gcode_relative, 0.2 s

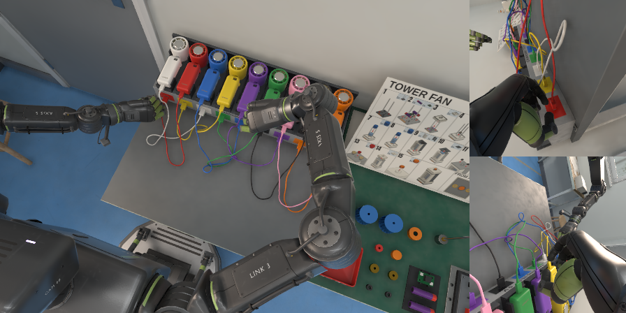R 530 -213 178, 33 25 -91, -60 80 0, 7, tips 17 31 107, 18 63 108, 7 43 74, -10 41 66, -21 39 59. L 549 135 47, 88 0 -48, 0 100 0, 5, tips 18 -32 106, 18 -62 108, 6 -43 74, -10 -40 66, -22 -39 60. Base. Camera 174 -274 951, 30 10 -95, 34 -94 1

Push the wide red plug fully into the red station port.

T1 G91 G1 X14.8 Y-33.3 Z-10.2 A-4.8 B6.5 C1.0 S7.5
T2 G91 G1 X1.5 Y-8.0 Z-2.5 A0.0 B0.0 C0.0 S5.2
